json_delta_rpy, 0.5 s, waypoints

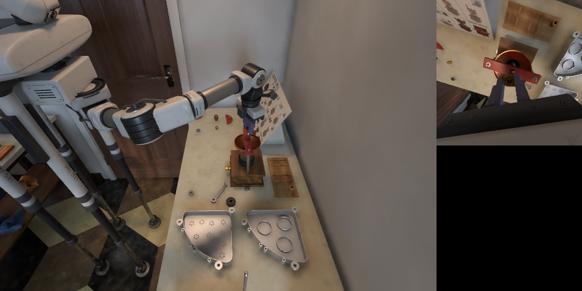R 804 0 272, 0 10 -100, 49 -87 -9, 22. Base. Camera 720 -667 786, -4 74 -67, 100 1 -5

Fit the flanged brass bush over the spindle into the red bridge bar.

{"arm": {"position": {"x": -0.3, "y": -1.2, "z": -12.6}, "grip": 0.01}, "base": {"forward": 0.1, "left": -0.1, "turn_left": 0.0}}
